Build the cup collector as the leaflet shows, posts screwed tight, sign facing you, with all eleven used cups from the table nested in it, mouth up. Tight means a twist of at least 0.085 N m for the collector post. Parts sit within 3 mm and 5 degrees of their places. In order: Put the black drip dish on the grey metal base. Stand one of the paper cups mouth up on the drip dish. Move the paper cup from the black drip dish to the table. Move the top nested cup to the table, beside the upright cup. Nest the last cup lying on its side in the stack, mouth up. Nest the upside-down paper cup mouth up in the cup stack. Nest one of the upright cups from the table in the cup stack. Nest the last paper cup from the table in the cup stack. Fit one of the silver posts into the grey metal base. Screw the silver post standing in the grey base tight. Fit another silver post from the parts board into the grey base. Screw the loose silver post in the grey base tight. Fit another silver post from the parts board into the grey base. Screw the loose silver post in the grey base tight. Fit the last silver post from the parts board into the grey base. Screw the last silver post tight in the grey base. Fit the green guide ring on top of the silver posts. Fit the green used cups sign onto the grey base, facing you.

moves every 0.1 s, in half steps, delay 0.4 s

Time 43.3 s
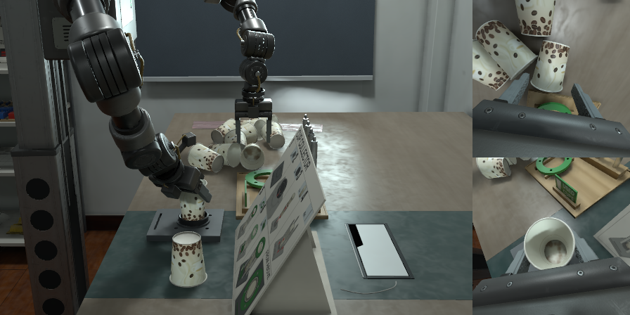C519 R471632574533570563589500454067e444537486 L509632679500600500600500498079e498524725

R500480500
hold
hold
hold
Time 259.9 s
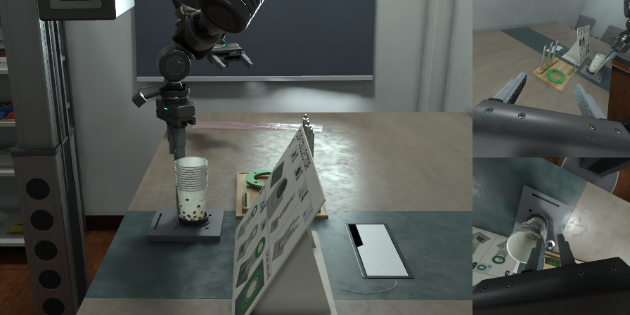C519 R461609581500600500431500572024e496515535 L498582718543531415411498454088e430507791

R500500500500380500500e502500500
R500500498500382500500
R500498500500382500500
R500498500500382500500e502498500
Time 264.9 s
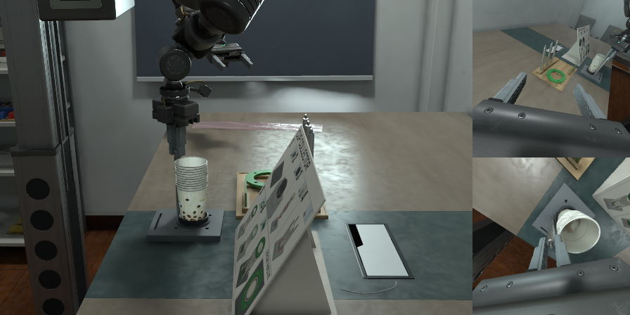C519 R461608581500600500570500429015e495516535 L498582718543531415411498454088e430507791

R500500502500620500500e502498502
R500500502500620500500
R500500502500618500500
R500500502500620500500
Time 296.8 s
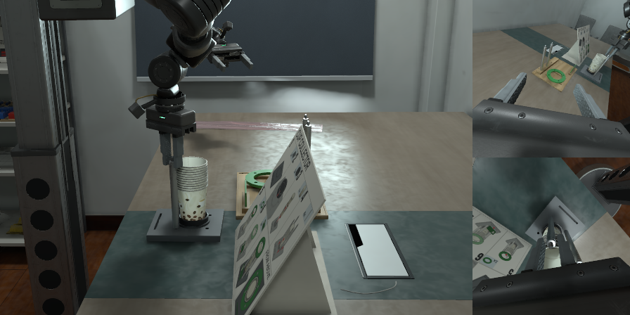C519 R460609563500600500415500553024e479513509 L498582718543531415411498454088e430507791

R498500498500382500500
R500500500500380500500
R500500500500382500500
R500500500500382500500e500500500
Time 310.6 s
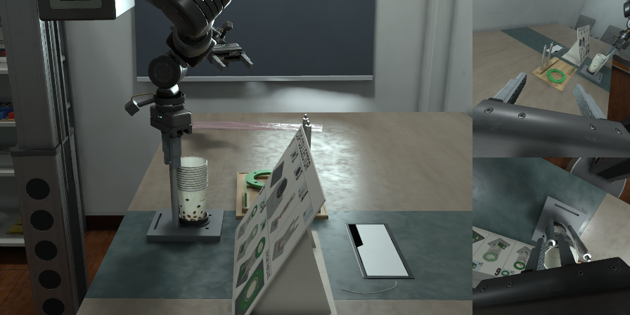C519 R460608562500600500428500569024e479513509 L498582718543531415411498454088e430507791

R500498500500380500500
R500500498500382500500e498498498
R498500500500382500500
R500500500500382500500
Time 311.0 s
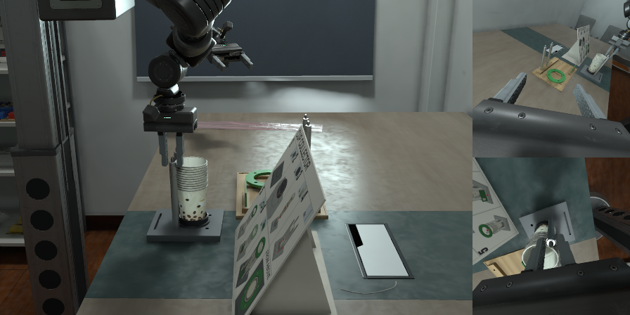C519 R460608563500600500400500504024e479513509 L498582718543531415411498454088e430507791

R500500500500382500500
R500500500500382500500e502498498
R498498500500380500500
R500498500500380500500
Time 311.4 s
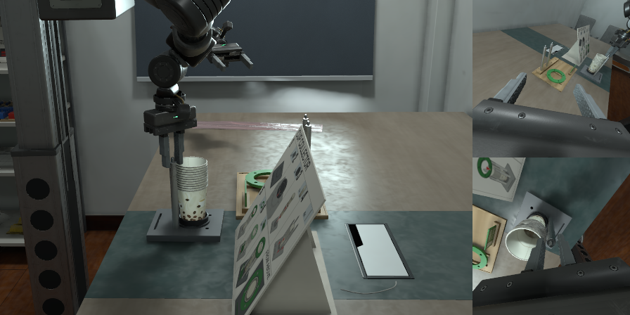C519 R460608563500600500430500428024e479513509 L498582718543531415411498454088e430507791

R500500500500380500500
R500500498500382500500e498500498
R500500500500380500500
R500500500500382500500
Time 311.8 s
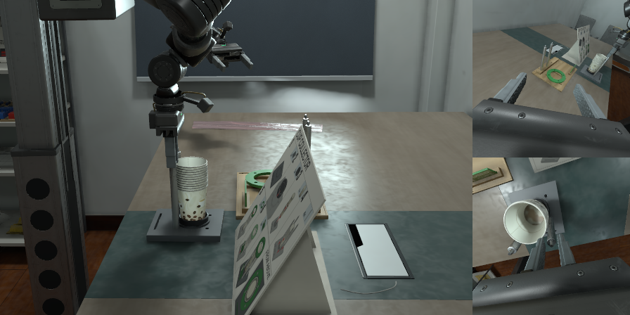C519 R460608563500600500517500401024e479513509 L498582718543531415411498454088e430507791

R500500500500382500500
R500498500500382500500e498498498
R500498500500380500500
R500500500500380500500
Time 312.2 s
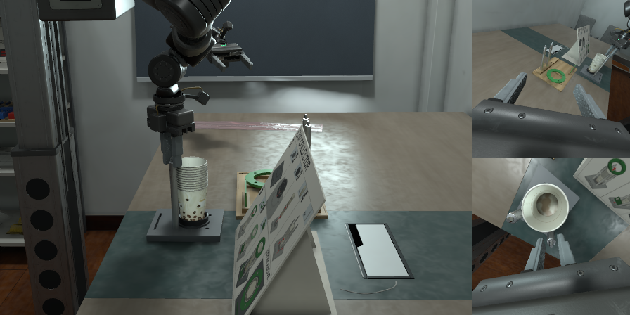C519 R460608563500600500584500446024e478514508 L498582718543531415411498454088e430507791

R498500500500382500500e498500498
R500500500500382500500
R500498500500380500500
R500500500500388502500
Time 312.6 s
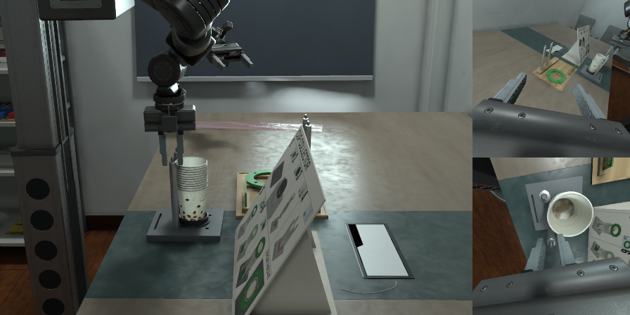C519 R460608563500600500597500526024e478514508 L498582718543531415411498454088e430507791

R500500500500426500500
R500500500500470500500
hold
R500500500500500500476
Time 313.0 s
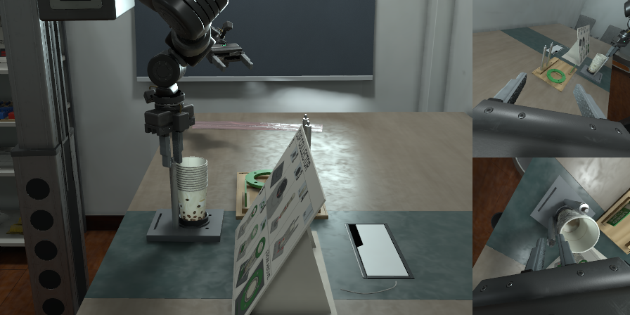C519 R460608563500600500555500583024e477514508 L498582718543531415411498454088e430507791

hold
hold
hold
hold
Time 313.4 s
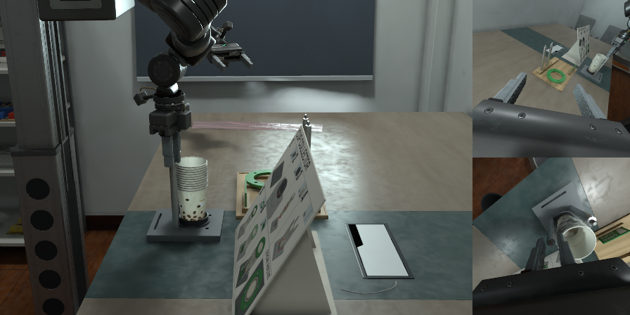C519 R460608563500600500535500594024e477515507 L498582718543531415411498454088e430507791

hold
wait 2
R500500500500544500500e505494503
R500502500500588500500
R500502500500612500500
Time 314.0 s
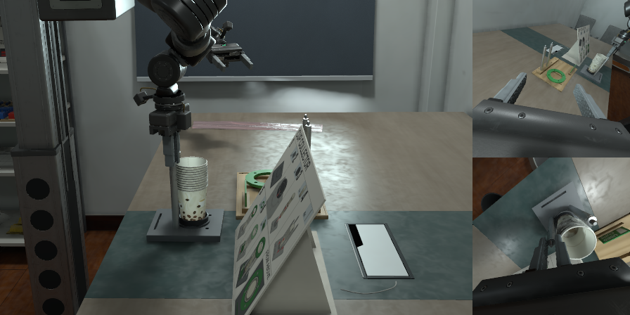C519 R460608562500600500535500594015e477515507 L498582718543531415411498454088e430507791

R500502500500614500500
R500504500500614500500e502502500
R500504500500614500500
R500506500500614500500e502500498
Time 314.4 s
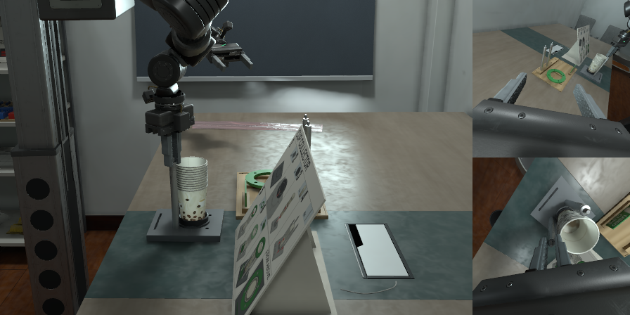C519 R460608563500600500575500567015e478514508 L498582718543531415411498454088e430507791

R500506500500614500500
R500506500500616500500
R498508500500614500500e500502498
R498508500500614500500e500502500
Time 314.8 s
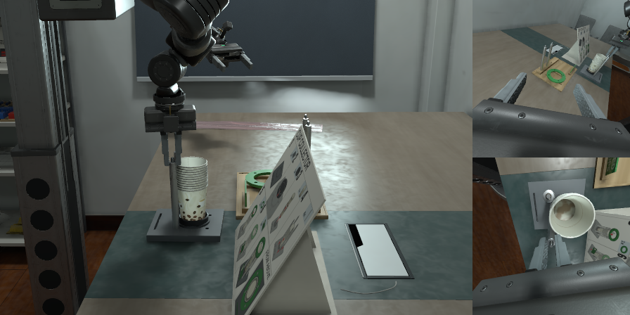C519 R460608563500600500600500504015e478514508 L498582718543531415411498454088e430507791

R498508500500614500500e498504498
R498508500500614500500e498504498
R498506500500616500500e500502498
R498506500500616500500
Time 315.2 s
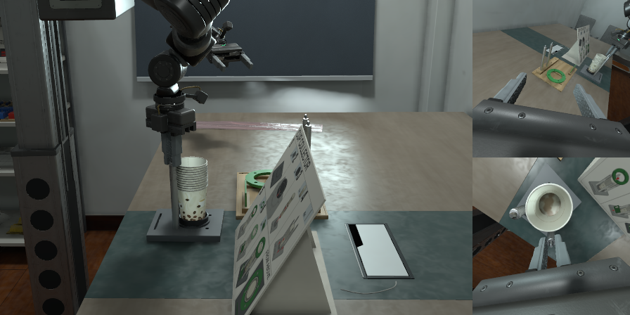C519 R460608563500600500565500424015e478513508 L498582718543531415411498454088e430507791

R498504500500608500500
R500504500500572500500
hold
hold
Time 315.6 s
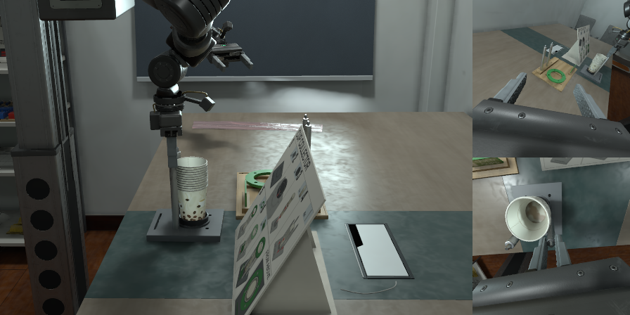C519 R460608562500600500492500400016e478514508 L498582718543531415411498454088e430507791

hold
R500502500500502500517
hold
hold
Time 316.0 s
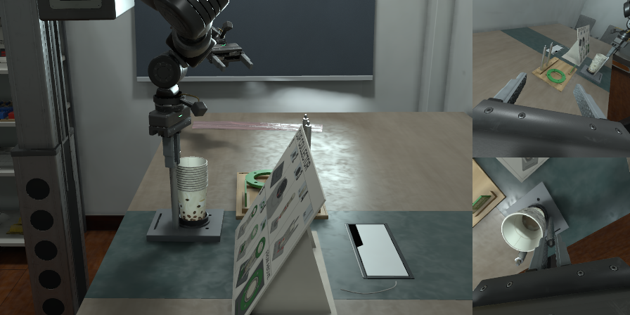C519 R460608562500600500462500408015e478514508 L498582718543531415411498454088e430507791

hold
hold
hold
R500498500
R500492500
